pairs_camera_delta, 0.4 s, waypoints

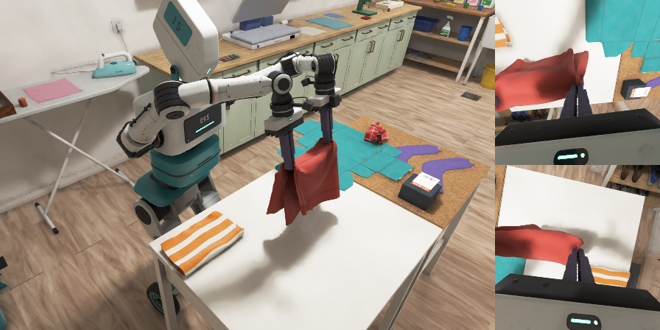R 133 -1 1078, 17 89 42, -68 41 -60, 4. L 283 -93 1214, 15 89 43, 68 -41 60, 4. Base. Camera 1099, 3 -81 -59

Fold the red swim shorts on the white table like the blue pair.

R: position x=-1 y=+0 z=+2 rotation rx=-0.1 ry=+2.0 rz=+1.5 grip=+1 | L: position x=+8 y=+3 z=-3 rotation rx=-0.8 ry=+2.5 rz=+0.5 grip=-4 | base forward=+0 left=+0 turn_left=+0.0
